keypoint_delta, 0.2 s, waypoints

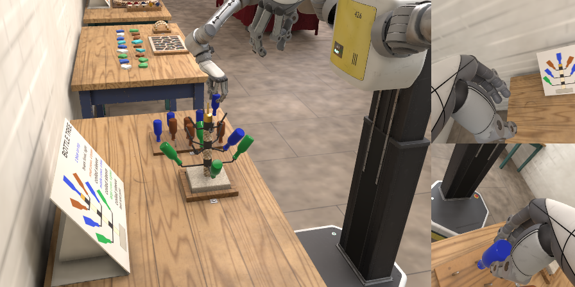R 10 647 1559, -7 100 -4, 75 2 -66, 25, tips 15 28 134, 26 70 136, 7 69 135, -11 45 63. L 113 231 833, -11 99 14, 79 0 62, 39, tips 14 -23 134, 26 -78 136, 7 -78 136, -11 -43 71. Base. Camera 1577, 1 48 88, 100 -1 0

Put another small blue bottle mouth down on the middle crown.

R514471464496498472479498497t501513497i499492498m500495498r500501498 L499500499t500500500r500499500 B500500500
